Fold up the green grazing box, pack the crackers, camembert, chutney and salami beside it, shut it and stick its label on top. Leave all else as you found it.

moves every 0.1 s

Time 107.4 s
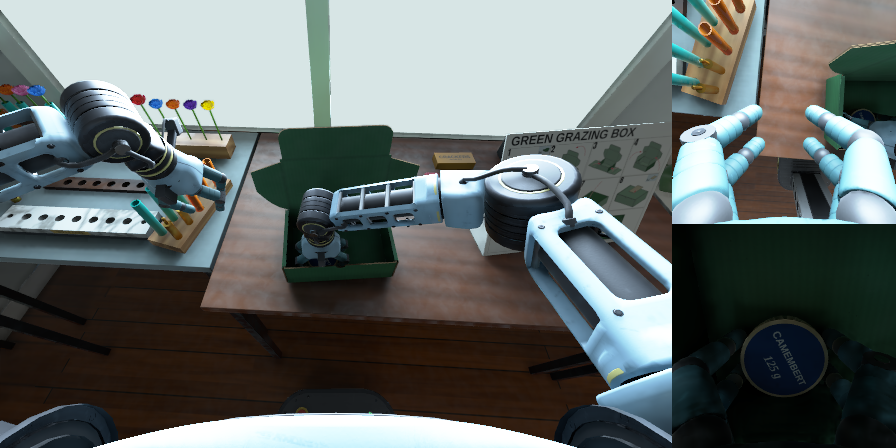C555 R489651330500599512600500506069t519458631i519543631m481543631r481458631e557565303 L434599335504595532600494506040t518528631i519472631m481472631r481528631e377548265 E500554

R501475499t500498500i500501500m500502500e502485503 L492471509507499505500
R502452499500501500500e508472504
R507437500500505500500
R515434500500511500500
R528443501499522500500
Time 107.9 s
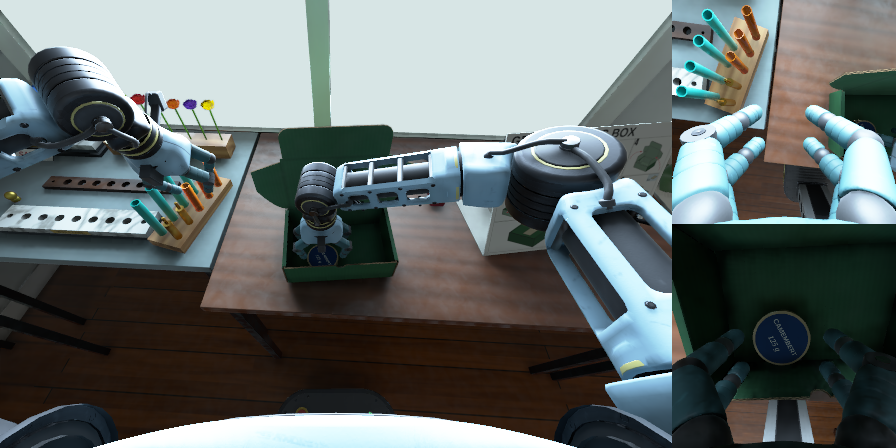C555 R490636330500599513600500503074t519455631i519545631m481545631r481455631e561555304 L431590339498592539600499506040t518528631i519472631m481472631r481528631e377547265 E500554

R541454503499531500500
R549467504499538500500
R553475504499541500500
R554480503499542500500
R554482503499542499500
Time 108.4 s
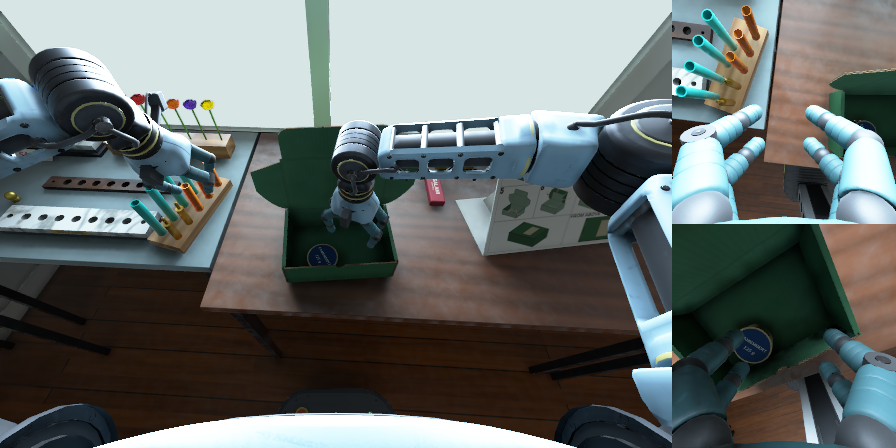C555 R509618332505599511588501452074t519455631i519545631m481545631r481455631e577547301 L431590339498592539600499506040t518528631i519472631m481472631r481528631e377547265 E500554

R554483503499542499500
R554483504499542499500
R555483504499542500500e533490482
R555482504500542500500
R555482504499542500500
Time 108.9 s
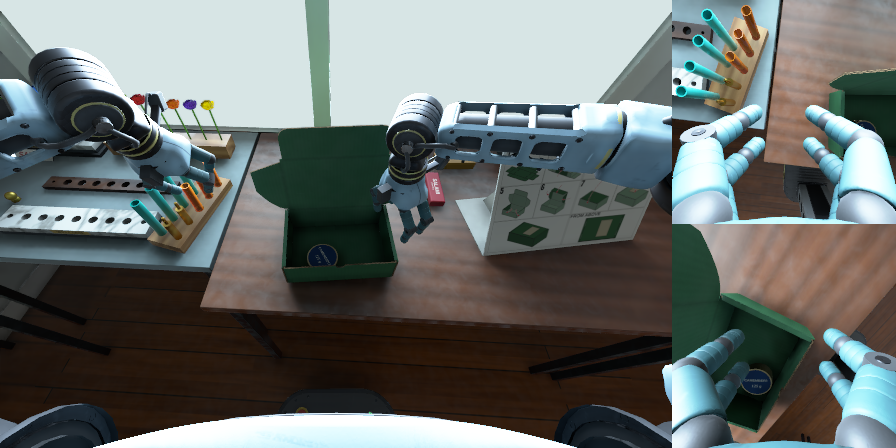C555 R531611334509599505545501411074t519455631i519545631m481545631r481455631e592543293 L431590339498592539600499506040t518528631i519472631m481472631r481528631e377547265 E500554

R553483503499541499500
R547485503499536499500
R538488502500529499500
R524492501500519499500
R512496500
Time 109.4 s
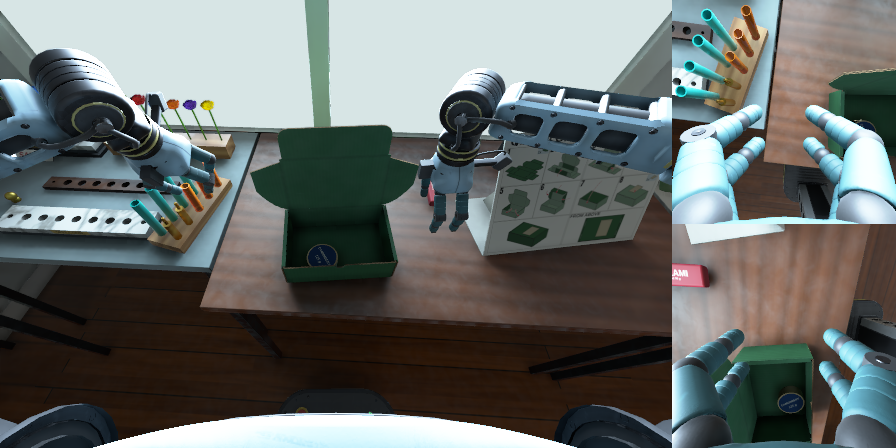C555 R549606336510599500499500400074t519455631i519545631m481545631r481455631e602542286 L431590339498592539600499506040t518528631i519472631m481472631r481528631e376547265 E500554

hold
hold
R500500499500500500500
hold
R501498499 L500497499e501495501
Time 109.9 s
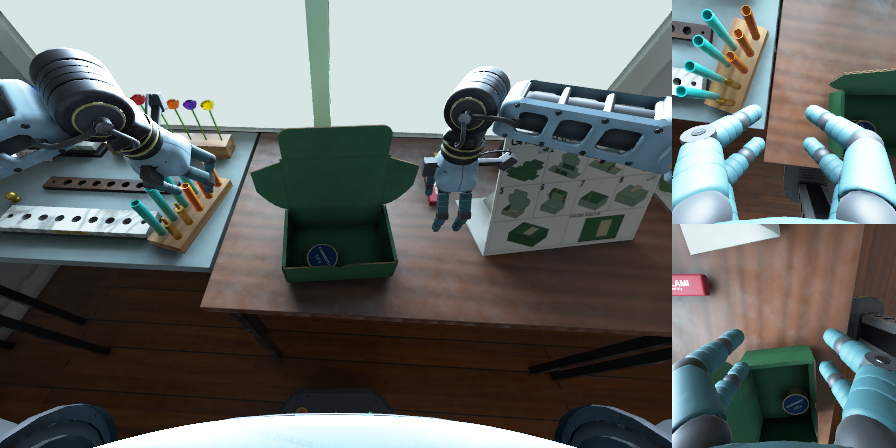C555 R550606336511599499496500400074t519455631i519545631m481545631r481455631e602542286 L431590339498592539600499506040t518528631i519472631m481472631r481528631e377547265 E500554

R501491499e499491501 L500491499e501489501
R501483499e499482501 L500482499e501481501
R500474499e499474501 L501474498e501474501
R500467499e499471501 L501467498e501470502
R500464499e499469501 L501465498e501469502
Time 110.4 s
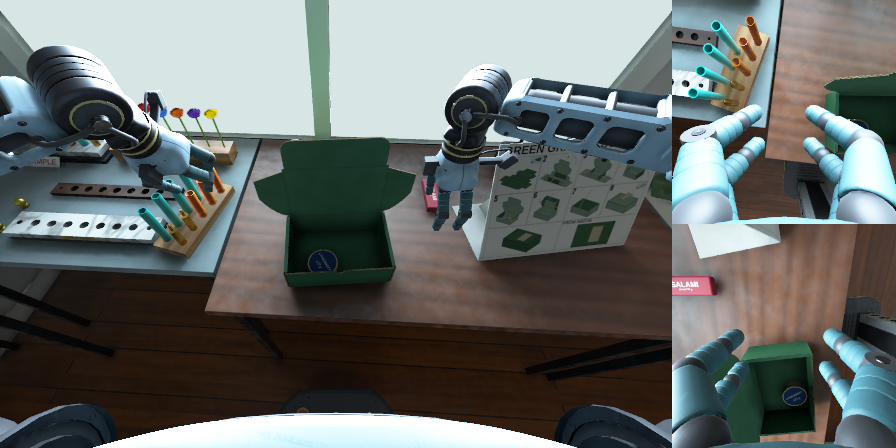C555 R550605336511599500496500400074t519455631i519545631m481545631r481455631e602543286 L431589338498592539600500506040t518528631i519472631m481472631r481528631e377547265 E500554

R500466499e499470500 L500466499e501469502
R500471499e499472501 L500470499e501472501
R500473499e499474501 L500472499e501473501
R500477499e499476501 L500476499e501475501
R500483498e499479501 L500483499e500479501
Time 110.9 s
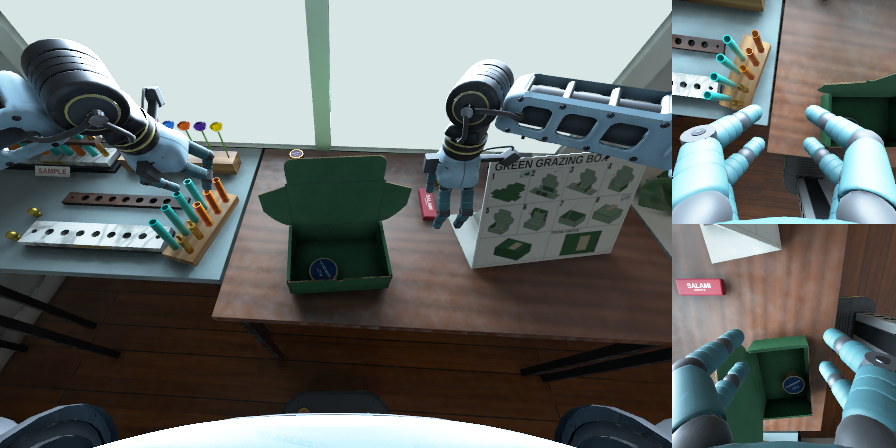C555 R550604336511599500496500400074t519455631i519545631m481545631r481455631e602542286 L431588339498592539600499506040t518528631i519472631m481472631r481528631e377546265 E500554

hold
hold
hold
hold
R501499499
B504499500
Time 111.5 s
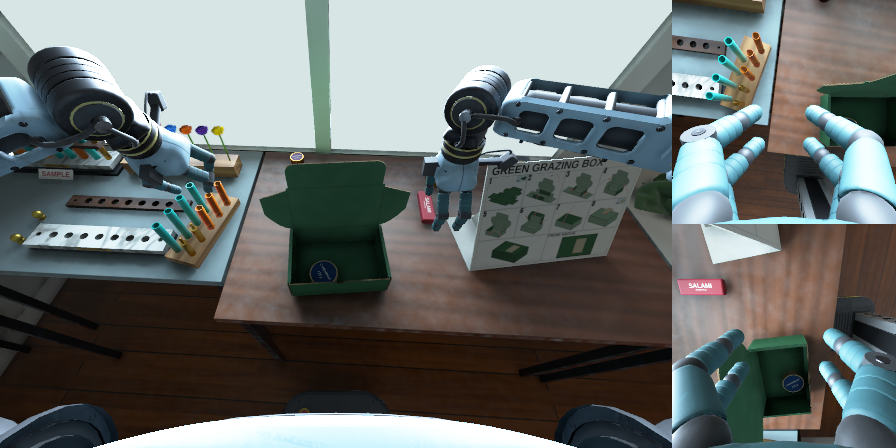C555 R550605336511599499496500400074t519455631i519545631m481545631r481455631e602541286 L431590339498592539600499506040t518528631i519472631m481472631r481528631e377546264 E500554

B512496500
B521492499
B529489499
B537487498
B543484498
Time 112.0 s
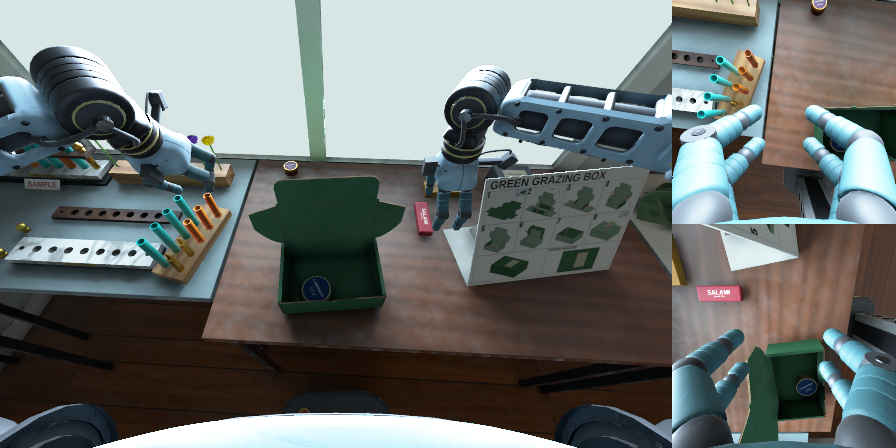C555 R550605336511599500496500400074t519455631i519545631m481545631r481455631e601542284 L431590339498592539600499506040t518528631i519472631m481472631r481528631e376546263 E500554

B548482498
B552481498
B554481498
B554480498
B553480498
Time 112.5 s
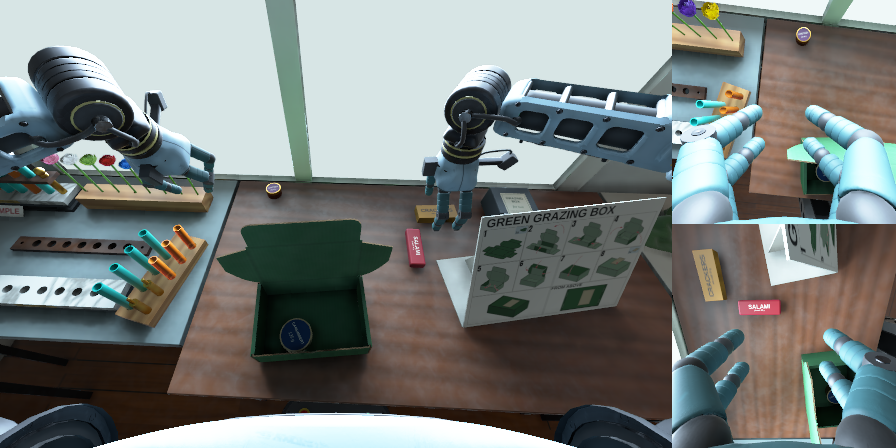C555 R550605336511599499496500400074t519455631i519545631m481545631r481455631e602541286 L431590339498592539600499506040t518528631i519472631m481472631r481528631e377546265 E500554

B552481498
B548482498
B543484498
B537486498
B530489499
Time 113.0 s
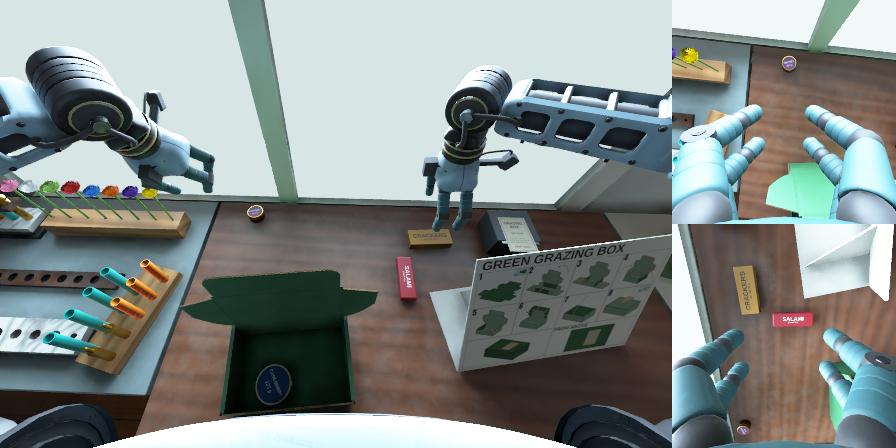C556 R550605335511599499496500400074t519455631i519545631m481545631r481455631e601541283 L431590338498592539600500506040t518528631i519472631m481472631r481528631e375546262 E500554

B522492499
B514495499
hold
hold
hold
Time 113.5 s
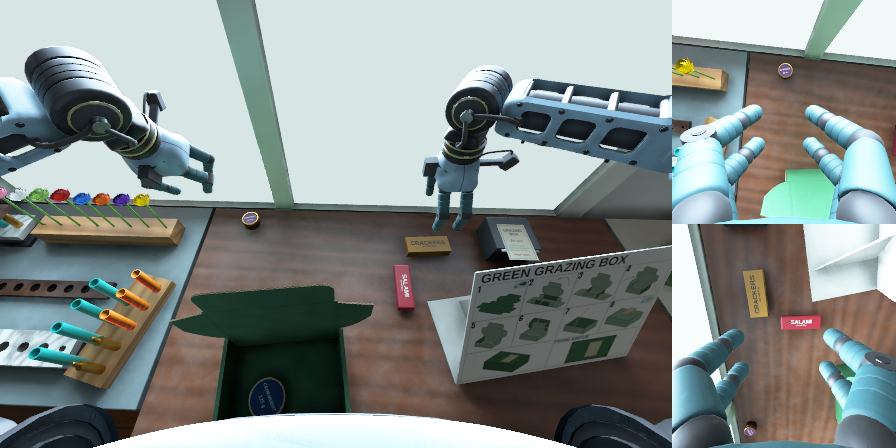C555 R550605335511599499496500400074t519455631i519545631m481545631r481455631e602541285 L431590338498592539600500506040t518528631i519472631m481472631r481528631e376546263 E500554

hold
hold
hold
L501500500
hold
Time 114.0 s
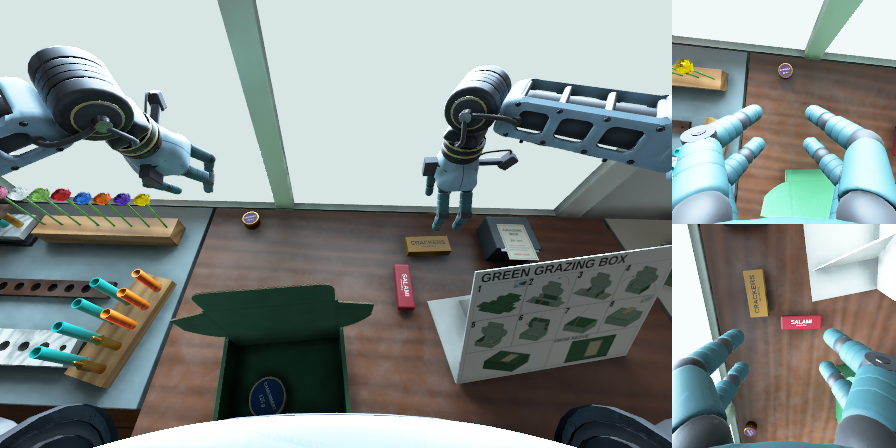C555 R550605335511599499496500400074t519455631i519545631m481545631r481455631e602541285 L431590338498592539600500506040t518528631i519472631m481472631r481528631e377546264 E500554

hold
R506520506500499500500t500501500i500499500m500499500r500501500 L500511505t500505500i500495500m500495500r500505500
R512541515500498500500t500505500i500493500m500494500r500507500 L500525514
R518558521500498500500t500502500i500498500m500498500r500502500 L501542525r500504500
R519563523500498500500t500504500i500495500m500495500r500506500 L501552531
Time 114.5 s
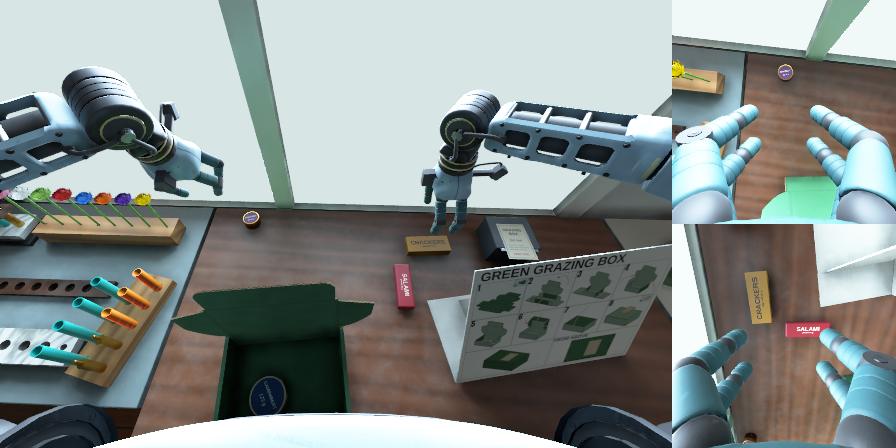C555 R554618341511599499497499400067t519458631i519542631m481542631r481459631e601546288 L431599344498592538600499507048t518532631i519468631m481468631r481532631e378547268 E500554

R520564523501497500500t500499500i500501500m500501500r500499500 L501558534
R519564522m500501500 L500560534501499500500
R519563522502497500500 L500560534
R519562522r500498500 L500561534e523518529
R517556520501497500500 L500561534
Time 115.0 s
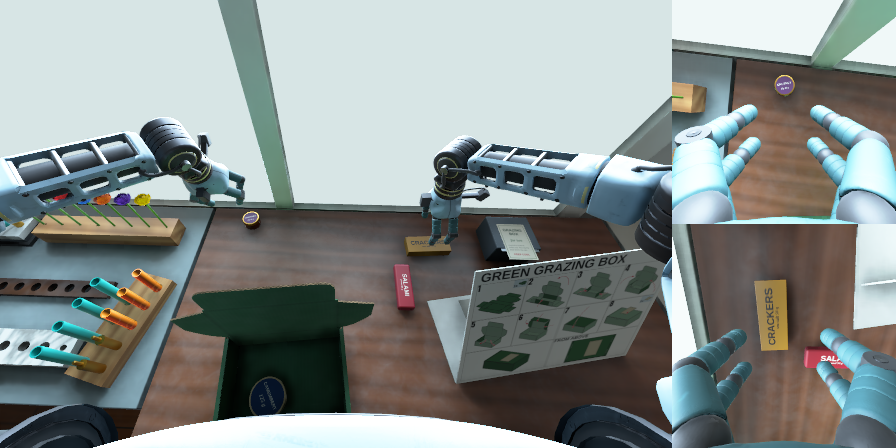C555 R561642350511599499501499400068t519457631i519542631m481542631r481458631e596558291 L431621357498592538600499507049t518532631i519467631m481468631r481533631e385554278 E500554

R514546516 L500561535
R509529509 L500561535501500501500
L500559534
L500552529
L500543524502499500500
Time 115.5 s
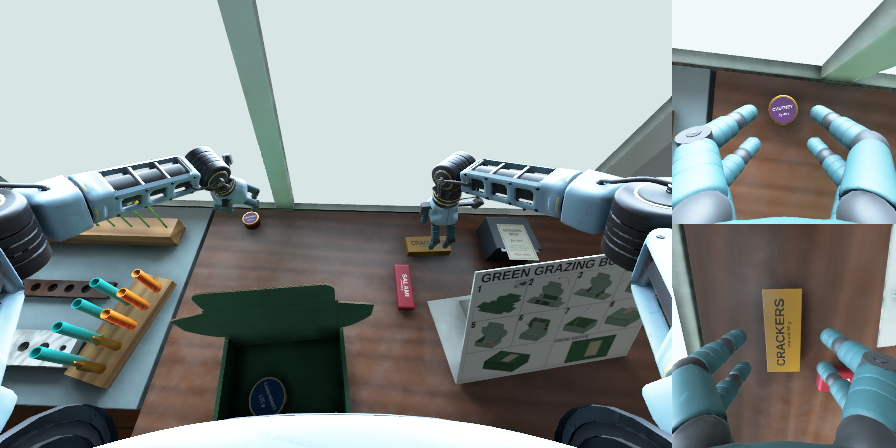C555 R565654354511599500503499400068t519457631i519542631m481543631r481457631e591565293 L431647372497593537600500508049t518532631i519467631m481468631r481533631e398565289 E500554

L501527515
L501513507
hold
R500499499
hold
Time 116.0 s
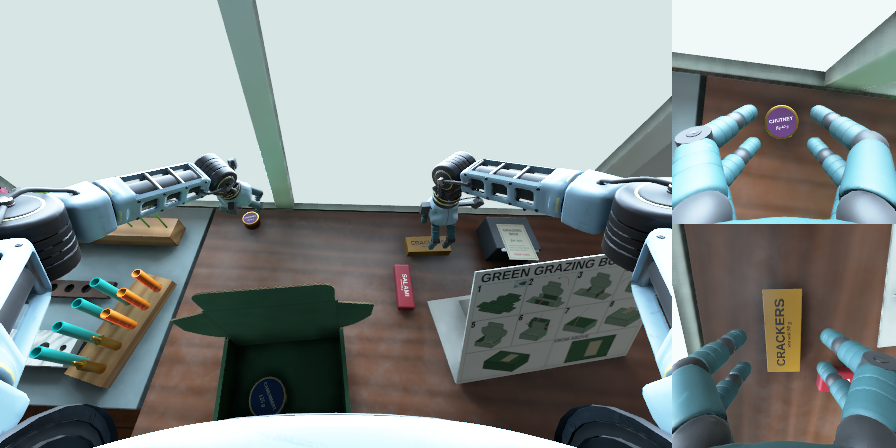C555 R565654354511599500503500400068t519457631i519542631m481543631r481457631e591565293 L431654376497592539600500508049t518532631i519467631m481468631r481533631e403569292 E500554

hold
hold
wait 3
R500511499t500503500i500496500m500496500r500504500 L500511499
R500524499501500501500t500507500i500491500m500491500r500509500 L500524500
R500538499t500503500i500497500m500497500r500503500 L500538500
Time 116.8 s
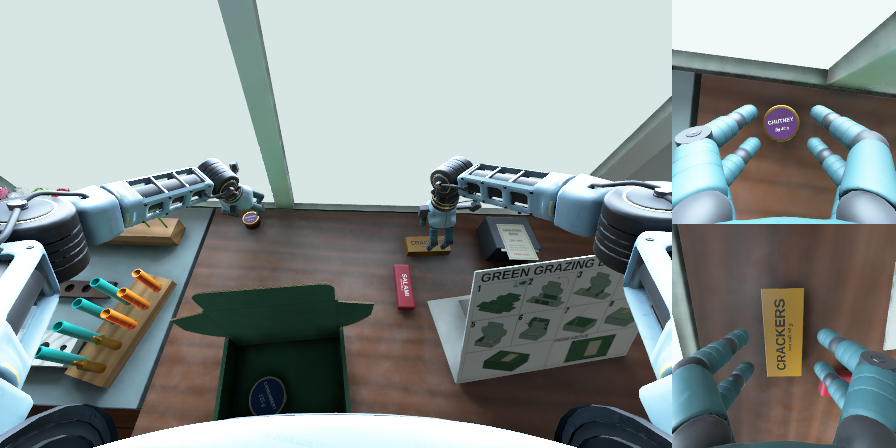C555 R565659354510599500502500400060t519462631i519538631m481538631r481462631e590566294 L431658377497592539600500508049t518532631i519467631m481468631r481533631e405571292 E500554

R500544499t500499500i500502500m500501500r500499500 L499543500
R500539499m500504500r500496500 L500538499
R499529499 L500528498
R500515498 L500515497
R500506498
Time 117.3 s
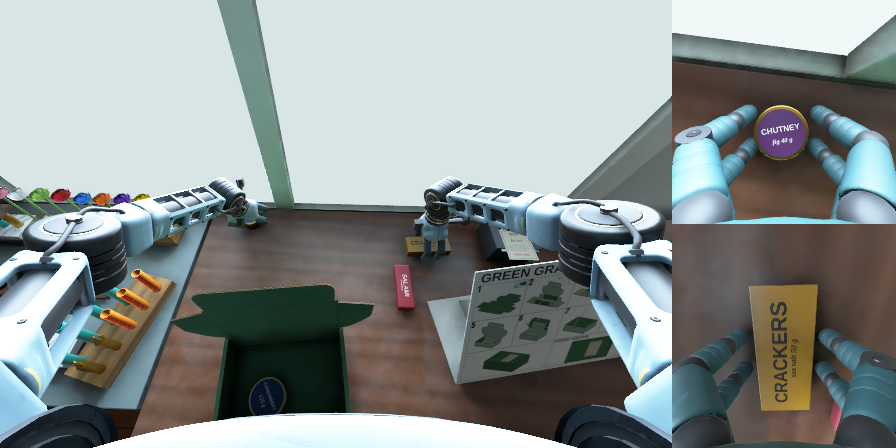C555 R565672354510600500503500400065t519459631i519541631m481541631r481459631e583575294 L431671376497592539600500508049t518532631i519467631m481468631r481533631e413580292 E500554

R500501498 L500501498
hold
hold
hold
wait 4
R499499499t500505500i500495500m500495500r500505500 Lt500495500i500505500m500505500r500495500
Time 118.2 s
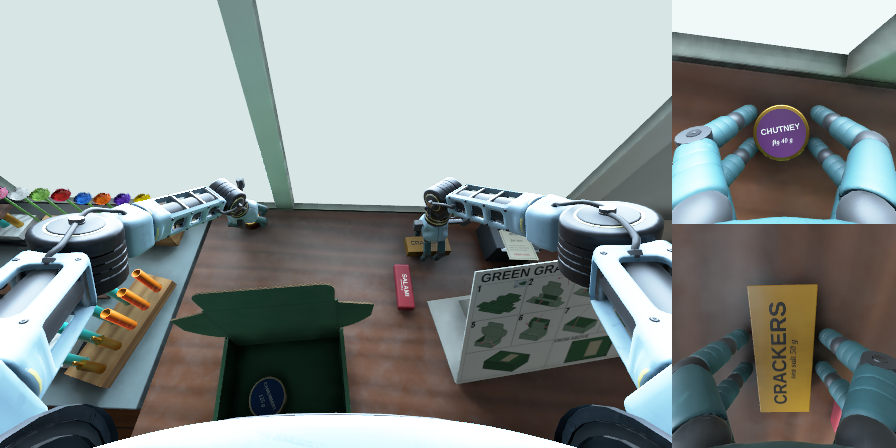C555 R565673354510600501503501400065t519459631i519541631m481541631r481459631e583575294 L431672376497592539600500508049t518532631i519467631m481468631r481533631e413580293 E500554

hold
Rt500505500 Lt500495500r500495500
Rt500505500i500495500m500495500r500505500 Lt500495500i500505500m500505500r500495500
Rt500505500i500495500m500495500r500505500 Lt500495500i500505500r500495500
Rt500505500i500495500m500495500r500505500 Lt500495500i500505500m500505500r500495500
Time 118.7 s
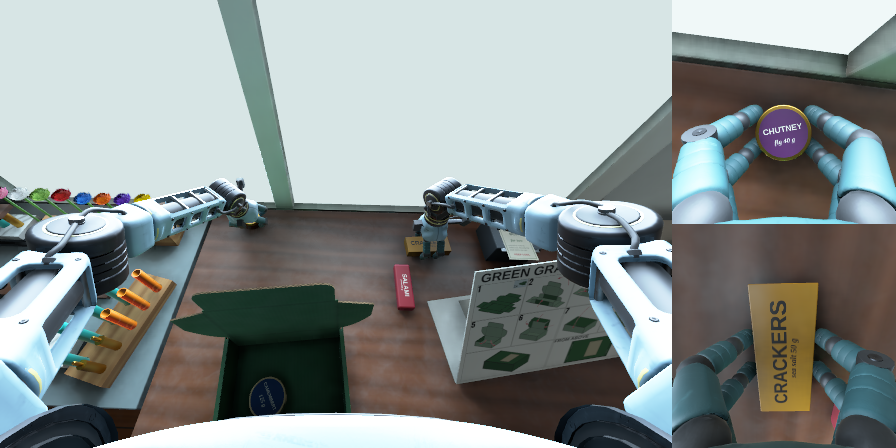C555 R564673354510600501503501400051t519467631i519534631m481534631r481466631e583575294 L431672376497592539600500508037t518526631i519473631m481473631r481526631e413580293 E500554

Rt500505500i500495500m500495500r500505500 Lt500499500i500501500m500501500r500498500
Rt500499500i500500499m500500499r500505500 Lt500496499i500506499m500506499r500494499
Rt500502500i500496499m500496499r500504499 Lt500492498i500512497m500511497r500489497
Rt500506499i500490498m500490498r500508498 Lt500490497i500515496m500514496r500486496
Rt500510498i500485497m500485497r500512497 Li500514496
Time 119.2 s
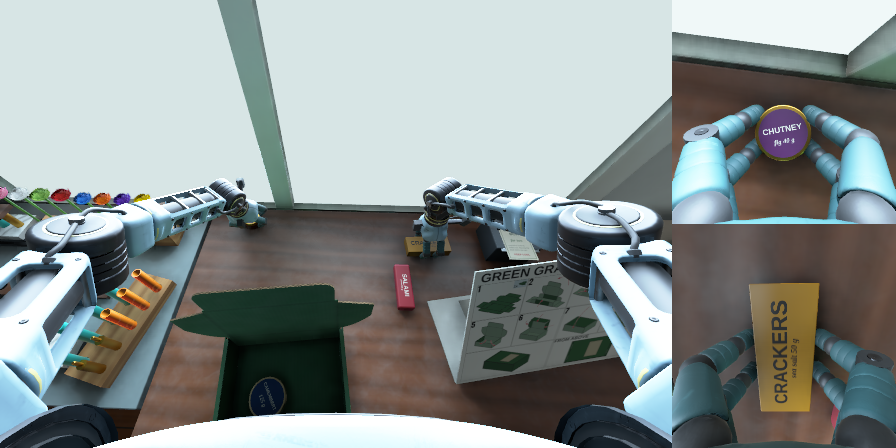C555 R564673354510600501503501400049t519468631i519533631m481533631r481468631e583575294 L431672376497592539600500508034t519524631i519474631m481474631r481524631e413580293 E500554

Rm500485497r500513497 Lt500493498i500511497m500511497r500490497
R500494498i500486498 L500486498t500495499i500509498m500509498r500492498
R500485498 L501464497
R501469497500498500500e514479500 L504444493r500491498
R501451495500495500500e521468500 L509434484t500493498i500511497m500511497r500489497
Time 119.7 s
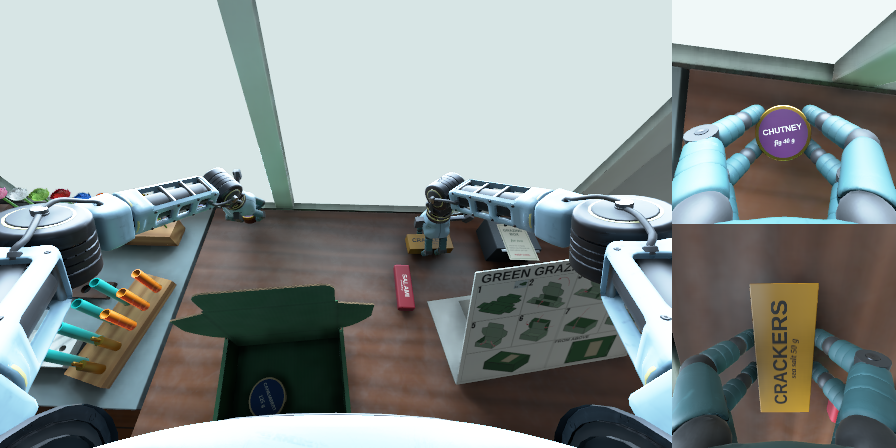C555 R565667354510599501504501400046t519470631i519532631m481532631r481469631e586573293 L432660375497592539600500508034t519524631i519474631m481474631r481524631e408575292 E500554

R501439491500490500500 L514434475500501500500t500492498i500512497m500512497r500488497
R502433485500482500500 L519437467i500513496m500513496r500487496e470465489
R503432480500475500500 L521440463
R504432477499469500500 L523441461
R504433475499466500500 L523442461m500512497
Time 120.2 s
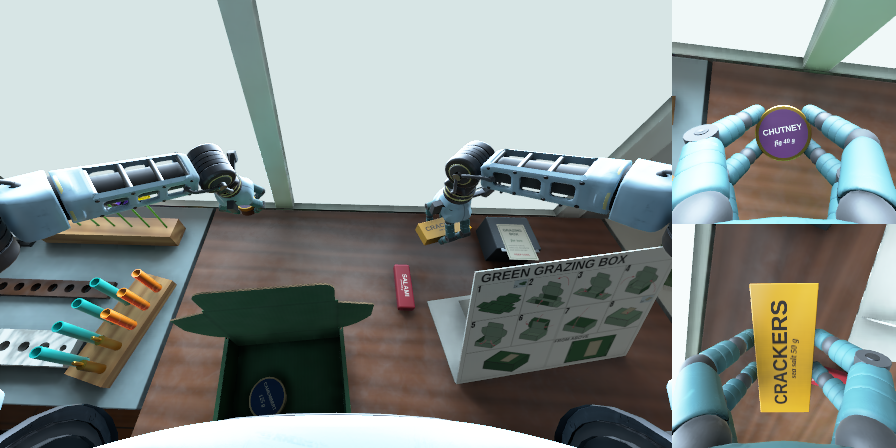C555 R565640348509599505534501406046t519470631i519532631m481532631r481469631e600556288 L440635362497592540600500508033t519524631i519475631m481475630r481524631e394560287 E500554

R503433474499465500500 L524442461
R503434471500465500500 L523443461
R502436468500465499500 L523442461
R502438465499465499500 L523443461
R502439462499464499500 L523442461e497477496
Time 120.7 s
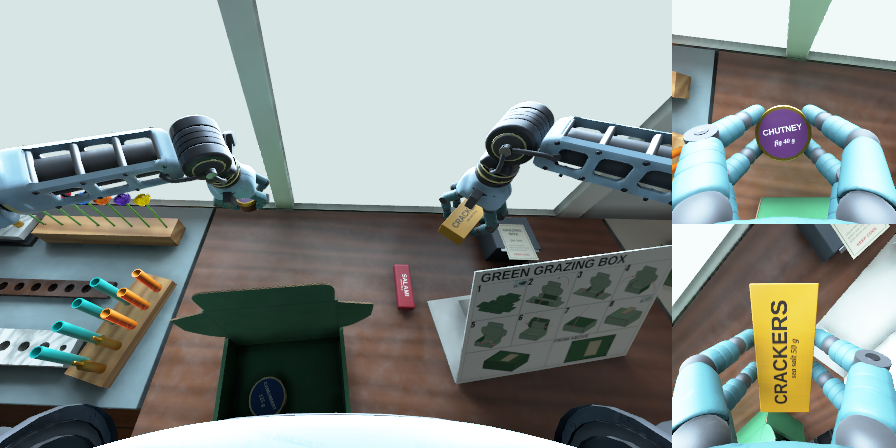C555 R566613336507599509575501434046t519470631i519532631m481532631r481469631e612547275 L449611347497592540600500508033t519524631i519475631m481475631r481524631e388552282 E500554

R502443458499464500500 L523443461e501477499
R503447453499463500500 L523443461e505474501
R504459451499465500500 L522447463e507478503
R506475452499470500500 L519453468e507480503
R506488462499478500500 L514466476
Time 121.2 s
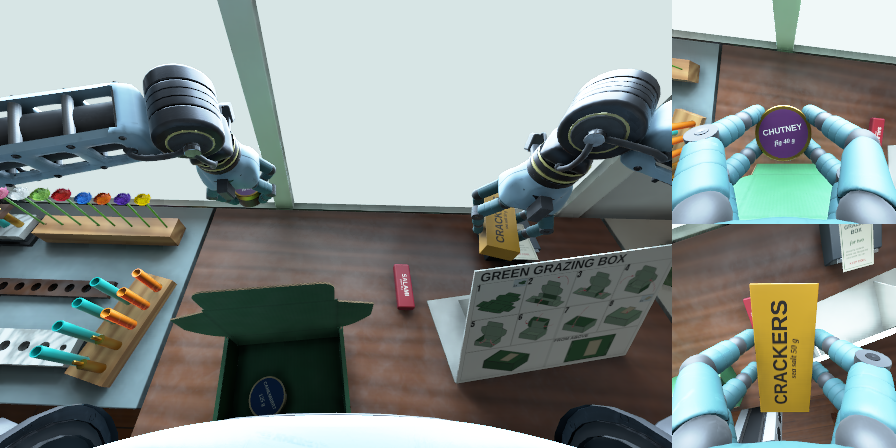C555 R568596317502599512597501476046t519470631i519532631m481532631r481469631e621545259 L458590333497592540600500508033t519524631i519475631m481475631r481524631e389542282 E500554

R503496477 L507480486
hold
hold
R499499499
hold
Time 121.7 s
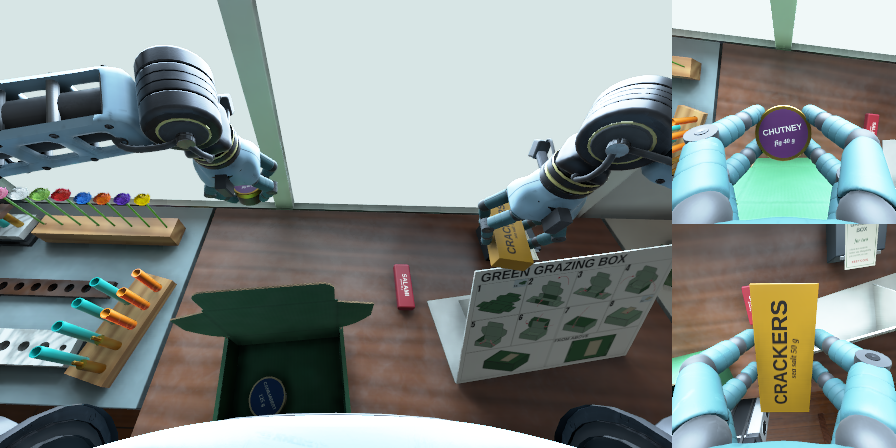C555 R568595313501599511599501484046t519470631i519532631m481532631r481469631e622546253 L459587330497592539600500508033t519524631i519475631m481475631r481524631e389540282 E500554

hold
hold
hold
R500500499
hold
R500499498 L500499498
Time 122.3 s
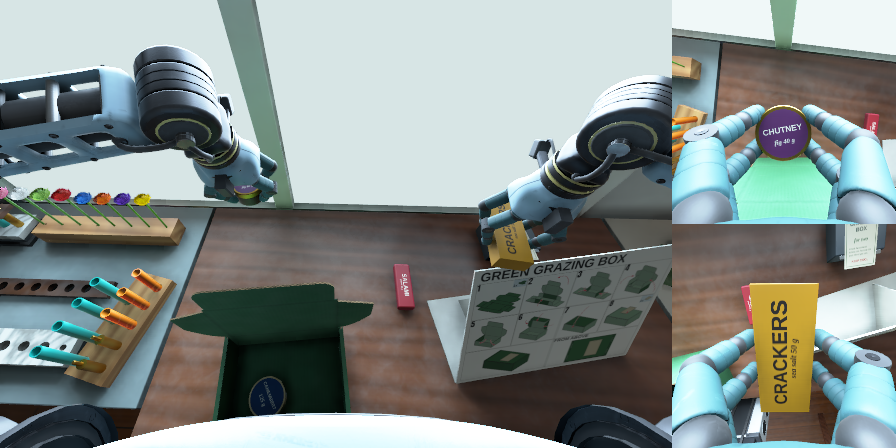C555 R569595313501599511599501484046t519470631i519532631m481532631r481469631e622547254 L459587331497592539600500508033t519524631i519475631m481475631r481524631e389540282 E500554

hold
hold
hold
hold
B495504503
B486511509
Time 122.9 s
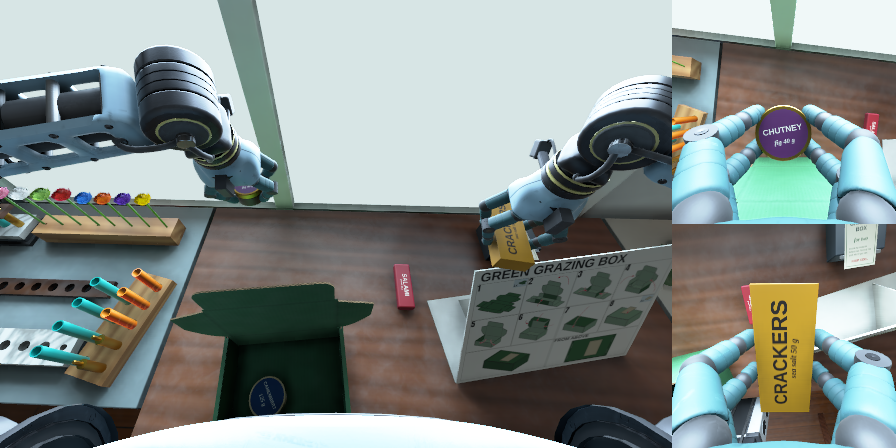C555 R568595313501599510599501483046t519470631i519532631m481532631r481469631e622546253 L459587330497592539600500508033t519524631i519475631m481475631r481524631e389540282 E500554

B476519515
B467526520
B459531524
B453536528
B450538531
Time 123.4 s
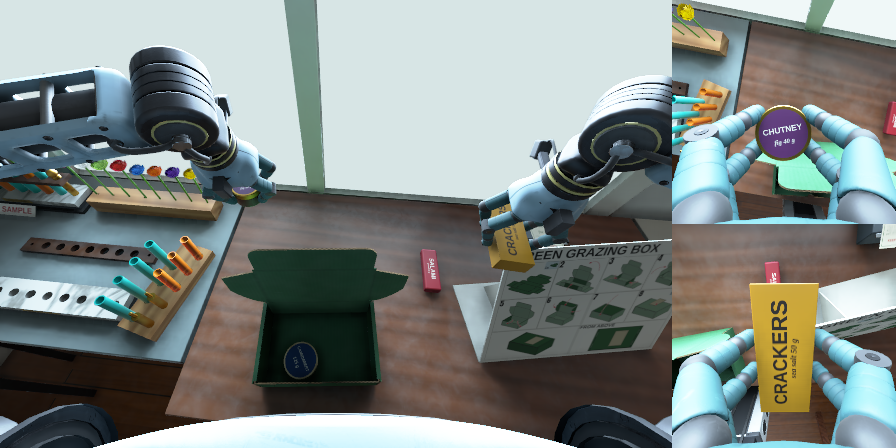C555 R568595312501599511599501484046t519470631i519532631m481532631r481469631e622547253 L459586330497592539600500508033t519524631i519475631m481475631r481524631e389540281 E500554

B448539532
B449539531
B451537530
B456534527
B462529523
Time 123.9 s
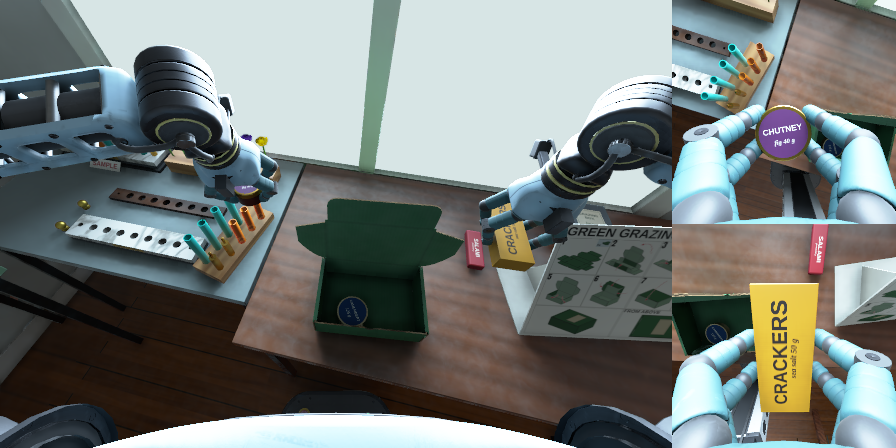C555 R569595313501599511599501483046t519470631i519532631m481532631r481469631e623547254 L460586331497592539600500508033t519524631i519475631m481475631r481524631e390540283 E500554

B471523518
B480516513
B490508507
Lt499492498i501513497m501512497r501487496
Li501513497m501512497r501487496
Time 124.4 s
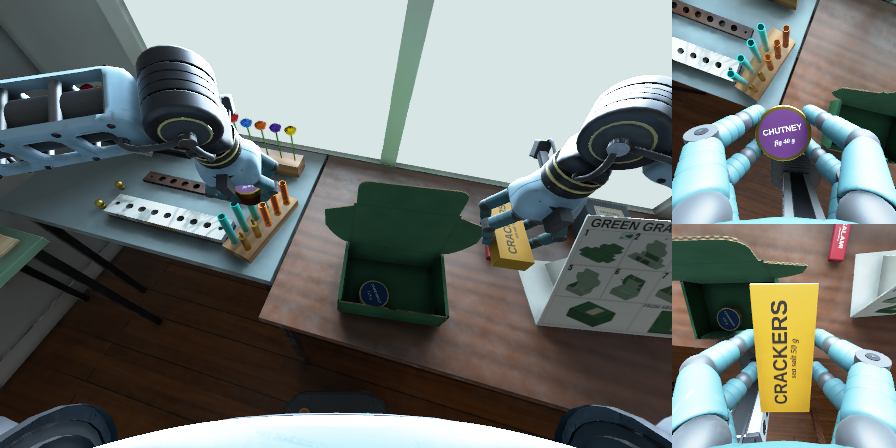C555 R569595314501599511599500483046t519470631i519532631m481532631r481469631e624547255 L460586331497592539600500508033t519524631i519475631m481475631r481524631e391540284 E500554

Li501513497m501512497r501487496
Li501513497m501513497r501488496
Li501513497m501513497r501488497
Li501513497m501513497r501488497
Li501513497m501513497r501488497
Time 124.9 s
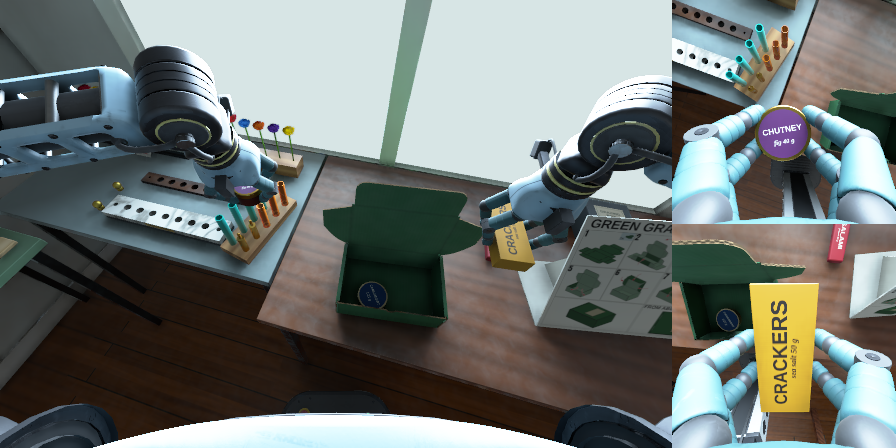C555 R569595313501599511599501483046t519470631i519532631m481532631r481469631e622547253 L460586330497592539600500508033t518524631i519474631m481474631r481524631e389540282 E500554

Li501513496m501513496r501488496
Li501513496m501513496r501488496
Li501513496m501513496r501488496
Li501513497m501512497r501488497
R499499498 Li501513497m501512497r501487497
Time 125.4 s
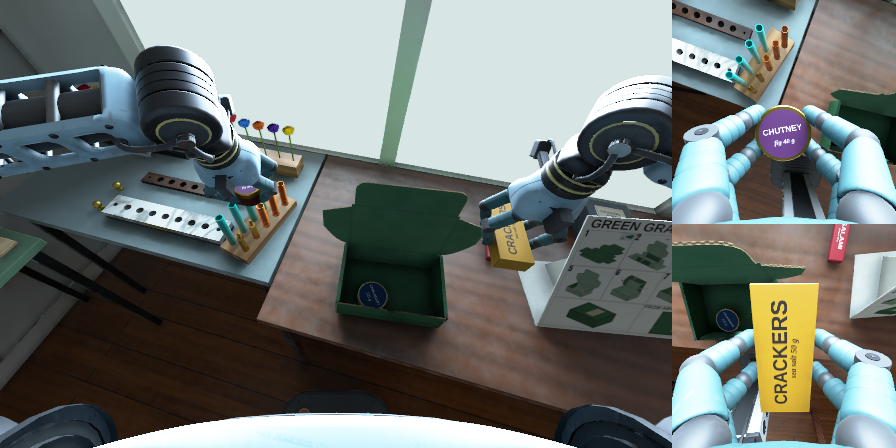C555 R569595313501599511599501483046t519470631i519532631m481532631r481469631e622547253 L460586330497592539600500508033t518524631i519475631m481475631r481524631e389540282 E500554

Li501513497m501512497r501487497
R497504499 Li501513497m501513497r501487497
R493512501 Li501513496m501513497r501488496
R486526502 Li501513496m501513497r501488496
R479541504 Li501513496m501513496r501488496
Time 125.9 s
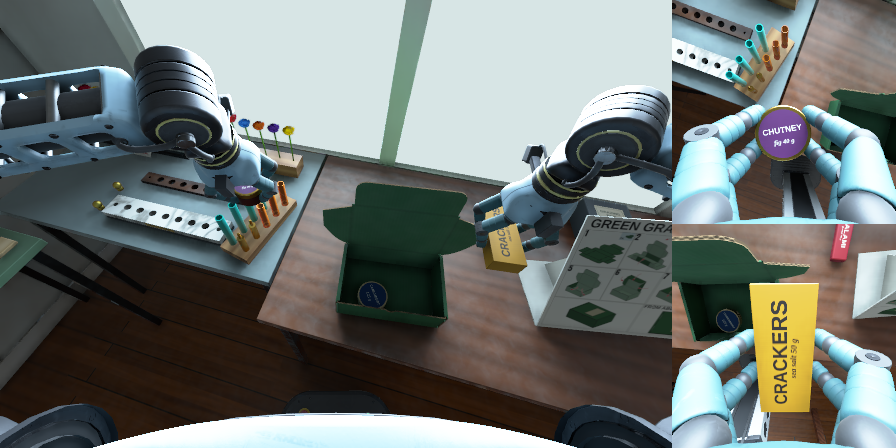C555 R567599314501599511599501483046t519470631i519532631m481532631r481469631e622547255 L460586330497592539600500508033t518524631i519475631m481475631r481524631e389540282 E500554

R473552505 Li501513496m501513496r501488496
R470557506500499500500 Li501513496m501513496r501488496
R468559506 Li501513497m501512497r501487497
R468560505e480510539 Li501513497m501512497r501487497
R468560505 Li501513497m501512497r501487497
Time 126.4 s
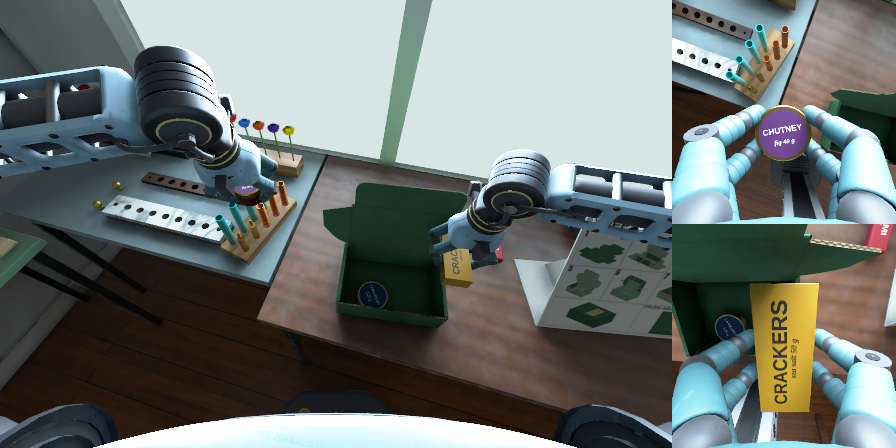C555 R555622317502600510599500484046t519470631i519532631m481532631r481469631e616550269 L460586330497592539600500508033t518524631i519475631m481475631r481524631e390540282 E500554

R469560505501499500500 Li501513497m501513497r501488496
R472554505 Li501513497m501513497r501488496
R476546504 Li501513496m501513496r501488496
R483531502
R490516500
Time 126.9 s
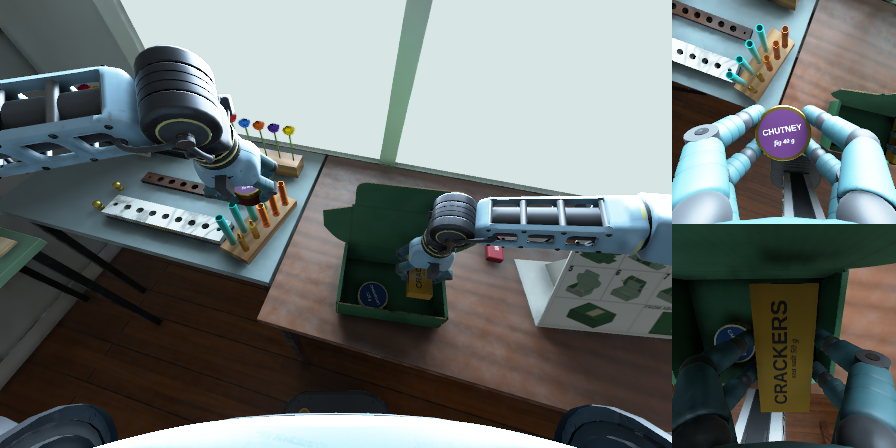C555 R545643319502600510599500485046t519470631i519532631m481532631r481469631e606557283 L460586330497592539600500508033t518524631i519475631m481475631r481524631e390540282 E500554

R496506499
hold
R500500499
Rm500487498r500512498
hold
hold
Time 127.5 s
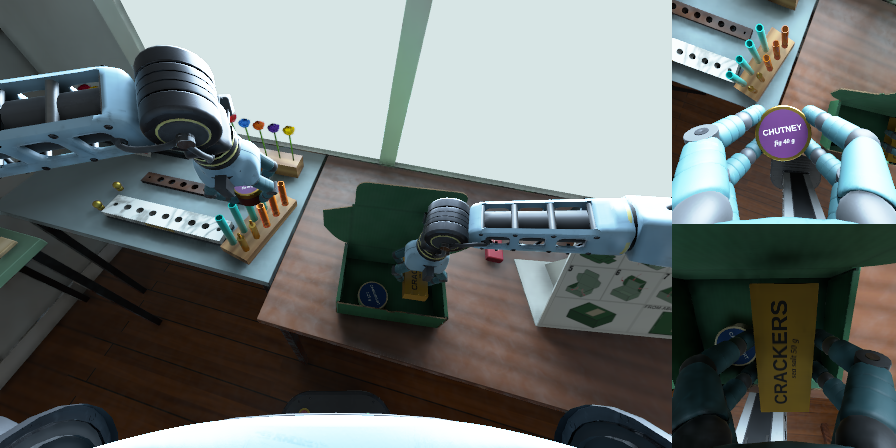C555 R543646319502599510599500485046t519470631i519532631m481532631r481469631e605558283 L460586330497592539600500508033t518524631i519475631m481475631r481524631e390540282 E500554

R500499500
hold
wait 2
R500518499
R501537499e489515508
R501552498e485522510
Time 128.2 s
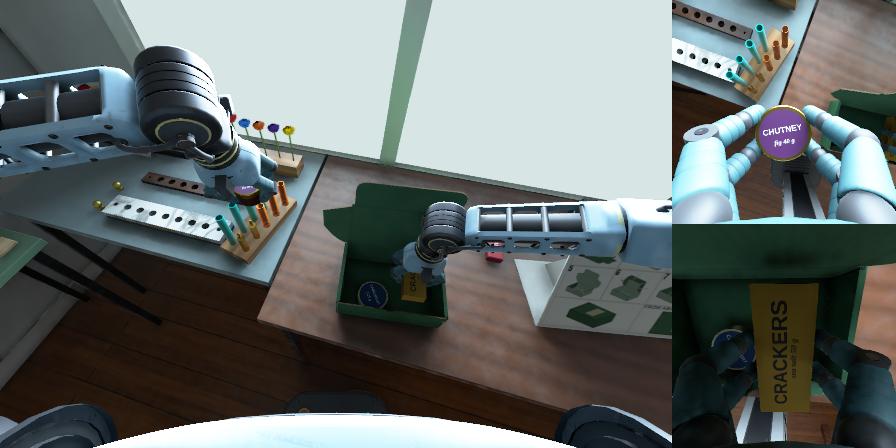C555 R543650320502599510599500485046t519470631i519532631m481532631r481469631e604560285 L460586330497592539600500508033t518524631i519475631m481475631r481524631e390540282 E500554

R501554498
R500548498
R500539498
R500527498
R500517498
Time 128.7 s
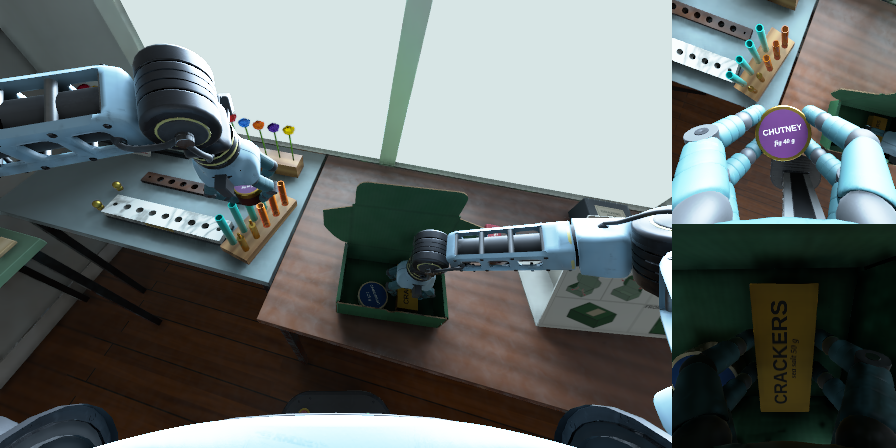C555 R543669319502599510599500485046t519470631i519532631m481532631r481469631e598569287 L460586330497592539600500508033t518524631i519475631m481475631r481524631e390540282 E500554

R500508499
hold
hold
hold
R500500499t500506499i500490498m500490499r500509499 L516514499500502500500
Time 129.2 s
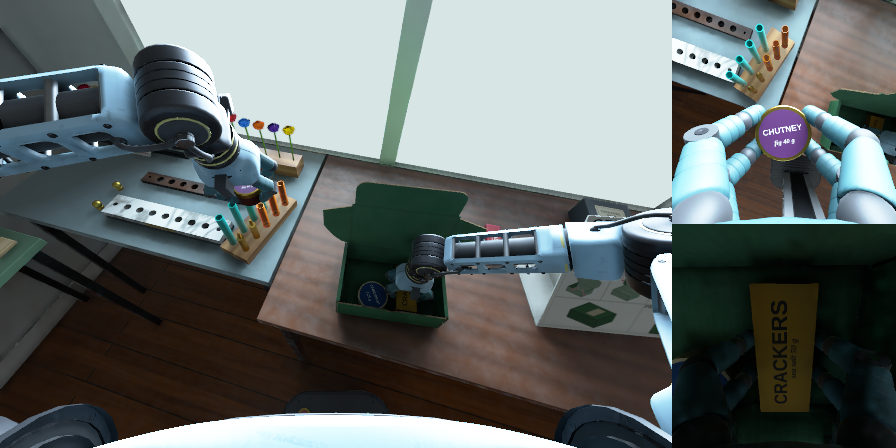C555 R543672319502599510599500485046t519470631i519532631m481532631r481469631e597570287 L460586330497592539600500508033t518524631i519475631m481475631r481524631e390540282 E500554

R500501499t500502500i500497500m500497500r500503500 L532529499500503500500
Rt500499500i500501500m500501500r500499500 L546541500500505500500
Rt500497500i500503500m500503500r500497500 L550544500500505500500
R501500499t500495500i500505500m500505500r500495500 L551545500500506500500
R501495499 L551545499501506499500
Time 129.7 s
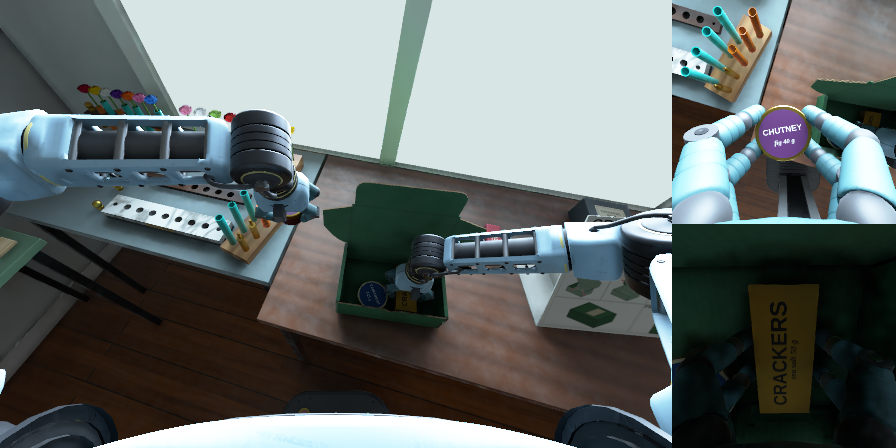C555 R543672319502599510599500485052t519466631i519535631m481535631r481466631e597570287 L476602331499592538600501502033t518524631i519475631m481475631r481524631e402545293 E500554

R500475499i500502500m500502500 L551545499501506499500
R501453498i500501500m500501500r500498500 L550545498501505499500
R507439496t500499500e522468489 L550544499501505499500e548522516
R517438493 L550544499501506499500e548523513
R533451487501501499500 L550545499500506499500e551522510
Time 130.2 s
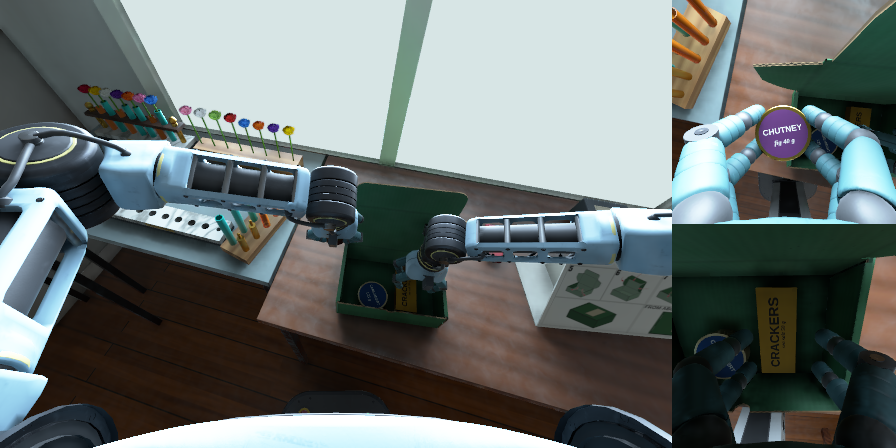C555 R547653318501599511599500485057t519463631i519537631m481537631r481463631e604562283 L499623331502592539600501493033t518524631i519475631m481475631r481524631e422554302 E500554

R548468481502502499500 L550545499500506499500e551525506
R560485477502502499500 L550545499501505499500e552527502
R565493475502502499500 L549543499501505499500e549530497
R567497476502502499500 L543537499501505499500e543527494
R566498478502502499500 L533530499e535521493
